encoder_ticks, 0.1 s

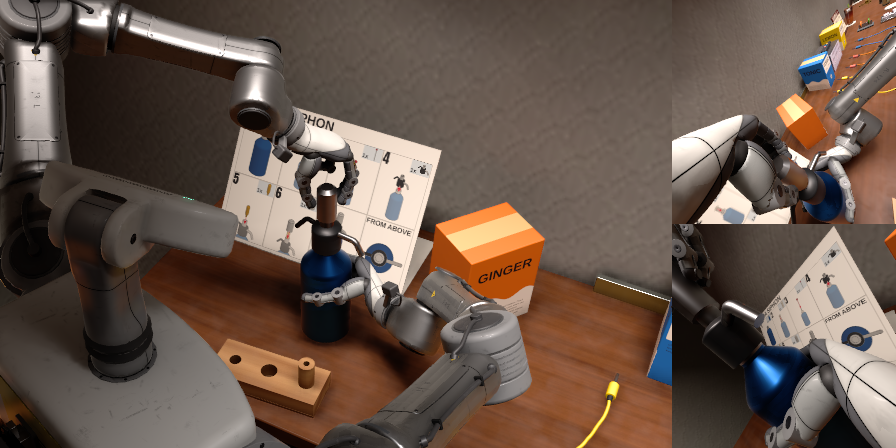R joints 81 9 -105 51 -139 -39 -48, 573 271 127, -59 79 -18, 80 60 0, 72, tips 11 4 133, 25 95 135, 8 89 137, -10 96 132. L joints 111 83 -111 112 -90 40 -146, 585 254 313, 0 -1 -100, -94 33 -1, 34, tips 14 -24 134, 25 -74 136, 7 -74 136, -11 -46 60. Torso joints 811. Base. Camera -215 -567 1212, 54 54 -64, 72 -69 3
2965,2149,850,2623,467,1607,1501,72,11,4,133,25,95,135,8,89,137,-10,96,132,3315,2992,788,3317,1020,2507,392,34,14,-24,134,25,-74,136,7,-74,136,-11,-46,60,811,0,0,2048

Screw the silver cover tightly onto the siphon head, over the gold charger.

2968,2152,849,2628,468,1610,1500,57,1,31,131,24,74,136,7,68,131,-10,90,132,3366,2934,782,3357,871,2659,786,48,13,-18,134,25,-82,136,7,-82,135,-11,-45,66,811,0,0,2048
